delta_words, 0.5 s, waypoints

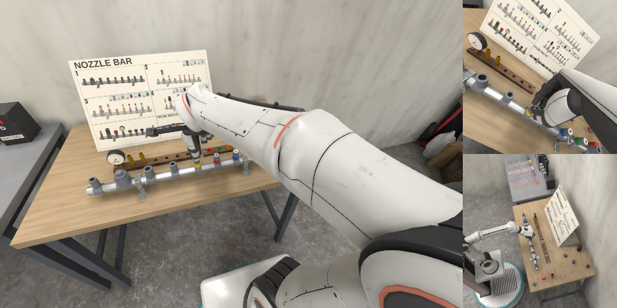R -127 471 488, 0 100 0, -27 0 96, 9, tips 21 48 177, 34 79 179, 9 79 178, -14 59 84, -30 58 76. Base. Camera 597, 0 70 72, 100 0 0

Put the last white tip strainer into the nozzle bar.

R down 6 close 9t501505499i499497499m500499499r500500500l501499501 B500500500
